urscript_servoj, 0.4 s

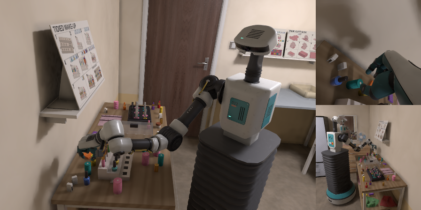R joints 46 6 67 -38 -88 38, 599 -403 137, -15 -27 -95, 61 -78 13, 14, tips 15 26 124, 15 68 126, 6 43 74, -10 40 66, -21 39 60. Torso joints 312. Base. Camera 995 347 751, -68 -62 -39, -70 71 8
servoj([0.8083, 0.1034, 1.1730, -0.6600, -1.5401, 0.6565])
rq_move(218)
set_thumb([0.015, 0.026, 0.124])
set_index([0.015, 0.068, 0.126])
set_middle([0.006, 0.043, 0.074])
set_ring([-0.010, 0.040, 0.066])
set_little([-0.021, 0.039, 0.060])
set_torso([0.312])
set_base([0.000, 0.000, 0.0000])

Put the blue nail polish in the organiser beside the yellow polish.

servoj([0.8435, 0.0721, 0.9934, -0.6906, -1.4216, 0.3883])
rq_move(220)
set_middle([0.006, 0.044, 0.074])
set_little([-0.021, 0.039, 0.059])
